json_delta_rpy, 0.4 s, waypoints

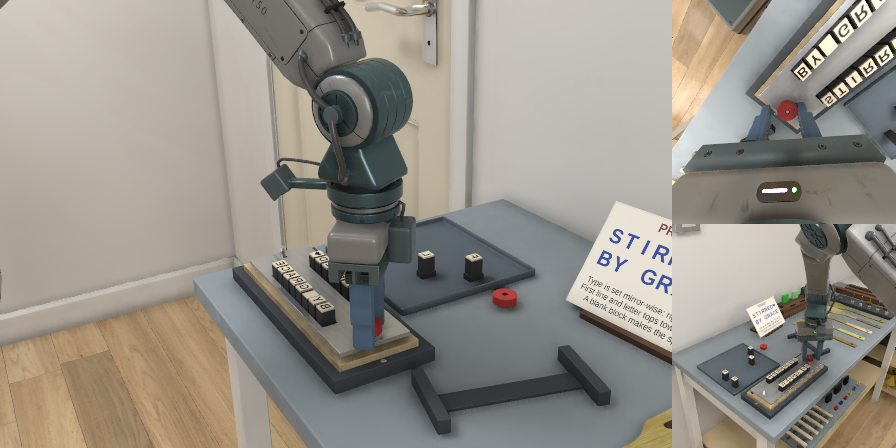R 523 -102 46, -1 0 -100, 56 83 -1, 36. Base. Camera 284 -720 440, 30 87 -39, 94 -34 -5

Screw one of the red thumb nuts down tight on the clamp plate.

{"arm": {"position": {"x": -0.5, "y": 1.8, "z": 0.1}, "rotation": {"roll": 0.0, "pitch": 0.1, "yaw": 38.6}}}
